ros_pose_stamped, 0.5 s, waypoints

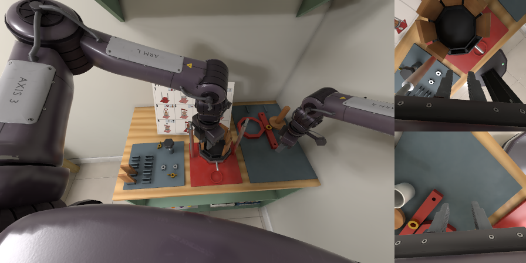R 538 -299 130, 0 0 -100, -87 49 0, 40. L 420 37 245, 0 0 -100, -64 -77 0, 26. Base. Head 11 54. Camera 128 13 730, 57 11 -82, 19 -98 0
right_pose: {position: {x: 0.5380, y: -0.2994, z: 0.1297}, orientation: {x: -0.504, y: 0.864, z: 0.000, w: 0.002}}
right_gripper: {position: 0.0399}
left_pose: {position: {x: 0.4200, y: 0.0372, z: 0.2449}, orientation: {x: -0.940, y: 0.342, z: 0.001, w: 0.001}}
left_gripper: {position: 0.0258}
base: {forward: 0.0000, left: 0.0000, turn_left: 0.000}
head: {pan: 0.196, tilt: 0.950}

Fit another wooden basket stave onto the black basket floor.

right_pose: {position: {x: 0.5381, y: -0.2999, z: 0.1294}, orientation: {x: -0.504, y: 0.864, z: 0.000, w: 0.002}}
left_pose: {position: {x: 0.3631, y: 0.2234, z: 0.2188}, orientation: {x: -0.872, y: 0.489, z: 0.000, w: 0.002}}
